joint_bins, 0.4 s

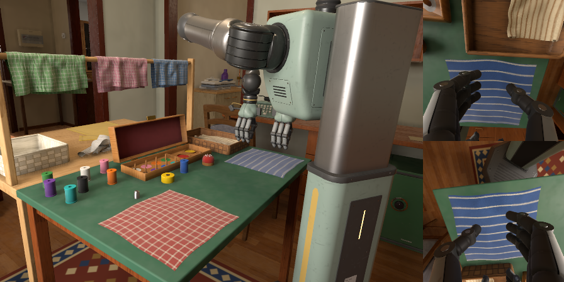R joints 92 15 -99 144 -83 -5 97, 258 -66 92, -1 0 -100, -51 86 1, 45, tips 0 -32 145, 23 31 147, 0 31 147, -23 31 147. L joints 104 12 -112 116 -67 5 -47, 400 16 86, -1 0 -100, 51 -86 -1, 45, tips 0 32 145, 23 -30 147, 0 -30 147, -23 -31 147. Torso joints 713. Base. Camera -609 633 389, 88 -39 -27, -40 -92 4

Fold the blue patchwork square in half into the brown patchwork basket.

130 125 116 127 137 119 129 92 128 128 128 128 128 128 128 128 128 128 128 128 125 127 125 126 130 125 127 92 128 128 128 128 128 128 128 128 128 128 128 128 126 128 128 128
